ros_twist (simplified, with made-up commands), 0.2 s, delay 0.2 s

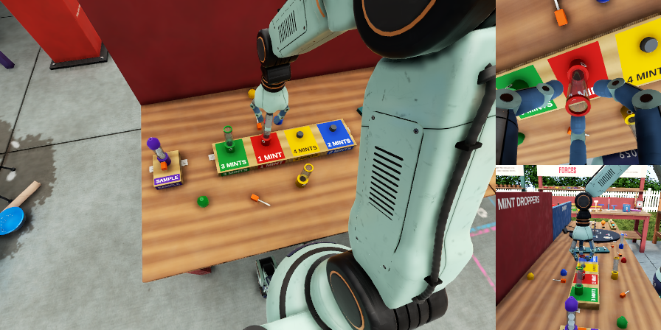R 445 26 140, -1 0 -100, -77 -64 0, 40, tips 0 -28 146, 24 14 147, -25 14 146. Base. Head -14 62. Camera 34 194 685, 45 -11 -88, -24 -97 0

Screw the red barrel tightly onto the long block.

twist: {linear: {x: 0.000, y: 0.000, z: 0.000}, angular: {x: -0.01, y: 0.00, z: 1.99}}
gripper: {position: 0.040}
thumb: {thumb_x: 0.000, thumb_y: 0.000, thumb_z: 0.000}
index: {index_x: 0.000, index_y: 0.000, index_z: 0.000}
middle: {middle_x: 0.000, middle_y: 0.000, middle_z: 0.000}
cmd_vel: {linear: {x: 0.000, y: 0.000}, angular: {z: 0.00}}
head: {pan: 0.00, tilt: 0.00}
